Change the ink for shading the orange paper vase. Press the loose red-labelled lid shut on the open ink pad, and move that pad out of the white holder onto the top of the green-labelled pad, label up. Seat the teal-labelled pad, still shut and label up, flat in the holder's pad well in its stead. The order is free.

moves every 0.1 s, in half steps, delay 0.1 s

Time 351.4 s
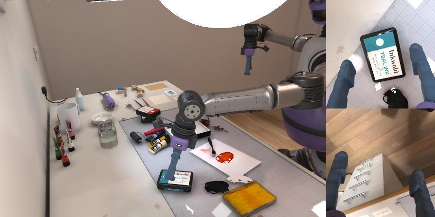C523 R610597582500600500461500408100e647556651 L498619408473596506522500598090e592563412

L504520500
L504534500
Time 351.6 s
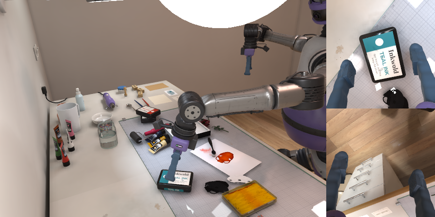C523 R610597582500600500461500408100e647556651 L498621408473596506522500598090e592563412

L504542500
L503538499
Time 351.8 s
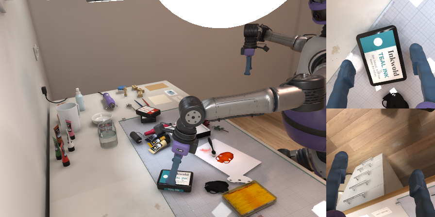C523 R610597582500600500461500408100e647556651 L498625408474596506522500598090e593564411

L501528498
L500516500
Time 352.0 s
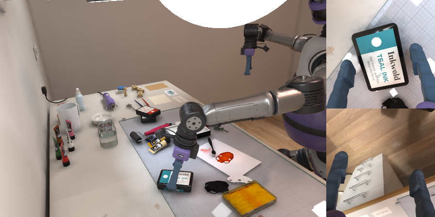C523 R610597581500600500461500408100e647557651 L499629408474596506522500598090e593566411

L500508500
hold
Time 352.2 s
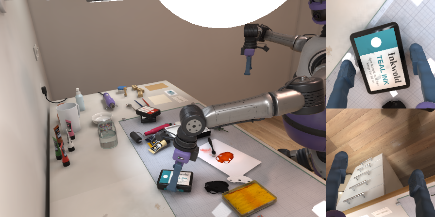C523 R610597582500600500461500408100e647557651 L499630408473596506522500598090e593566411

hold
L500500500502500501473
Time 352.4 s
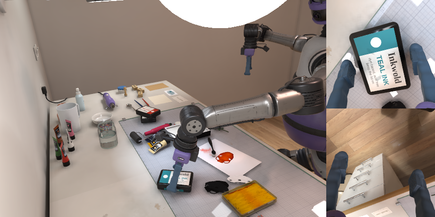C523 R610597582500600500461500408100e647557651 L499630408473596506522500598090e593566411

hold
hold
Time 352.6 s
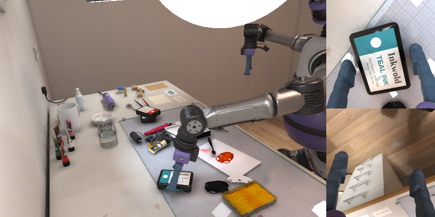C523 R610597582500600500461500408100e647557651 L499630408473596506522500598082e593566411

hold
hold
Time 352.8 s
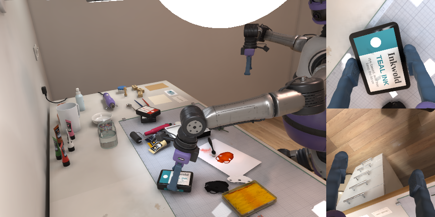C523 R610597582500600500461500408100e647557651 L499630408473596506522500598073e593566411

hold
L500484500
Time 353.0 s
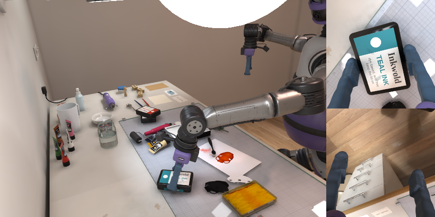C523 R610597582500600500461500408100e647557651 L499630408473596506522500598073e593566411

L500464504500502500500
L505440519500512500500e508478495
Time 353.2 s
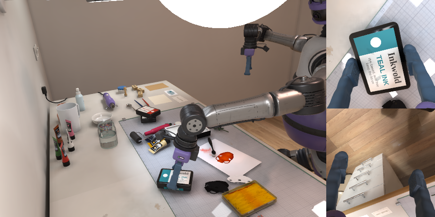C523 R610597581500600500461500408100e647557651 L499628408473596507522500597073e593566411

L512428538498524499500e511472493
L521438565498530499500
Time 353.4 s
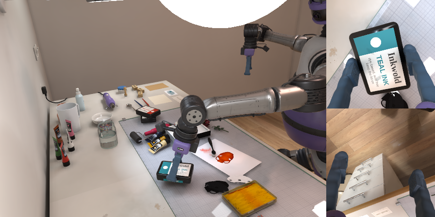C523 R610597582500600500461500408100e647556651 L499621411473596508528500596073e594564410

L527458589500532500500
L532476602500532500500
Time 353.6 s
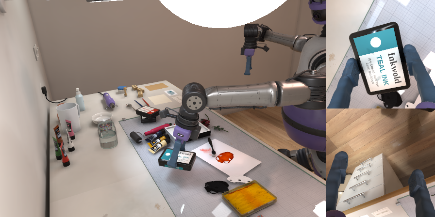C523 R610597582500600500461500408100e647557651 L502615419474596510540501592073e596562409

L532486604501532498500
L531490606501532498500
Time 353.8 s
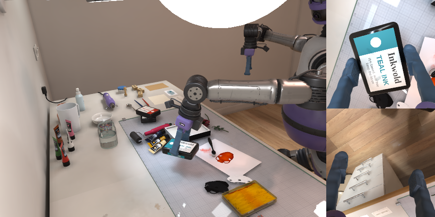C523 R610597581500600500461500408100e647557651 L506613431476596513551501586073e597561407

L533494607503532499500
L533498607503532499500e492488509
